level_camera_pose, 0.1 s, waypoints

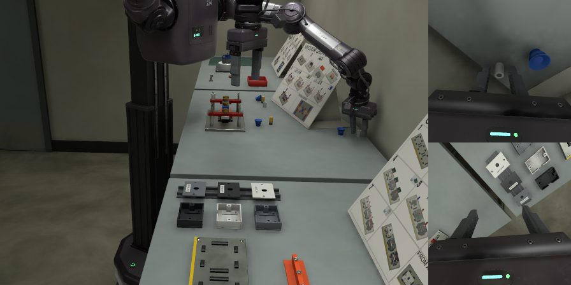R 83 235 1066, 0 100 0, -60 0 -80, 79. L 539 520 1497, 19 96 19, -70 0 71, 33. Base. Camera 1390, 1 36 93, 100 -2 0
R521559516500600500440500420079 L635630624519596519430500571033 B500500500

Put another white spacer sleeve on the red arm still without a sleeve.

R521559516499600500440500420079 L635630624520596519430500571028
